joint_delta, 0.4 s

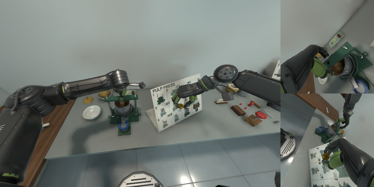R joints 97 74 -92 113 116 -63 -41, 404 -247 243, 2 0 -100, 26 97 1, 22, tips 15 25 124, 24 62 125, 6 63 125, -10 43 56, -22 42 51. L joints 87 24 -86 100 50 -94 70, 530 75 207, -2 22 -98, -100 -1 2, 53, tips 15 -12 124, 21 -80 126, 6 -80 125, -10 -41 61, -21 -40 58. Torso joints 448. Base. Camera 106 -9 623, 73 -6 -68, -8 -100 0

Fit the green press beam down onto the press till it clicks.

R500500500500500500500485t500514496i499495498m500492496r500500500l501499500 L520499519499521481486499t500499500i502500500m500500500r500500503l500501502 B500500500
